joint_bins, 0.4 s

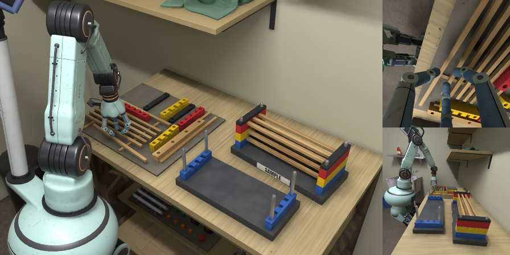R joints -32 9 133 -11 30 45, 270 178 75, 0 -1 -100, 100 -6 0, 28, tips 0 -22 147, 19 11 147, -19 11 146. Torso joints 220. Base. Camera -426 -884 1033, 57 55 -61, 67 -74 -4

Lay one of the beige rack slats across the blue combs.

128 133 129 126 123 130 51 128 128 128 128 128 128 128 128 128 128 128 128 128
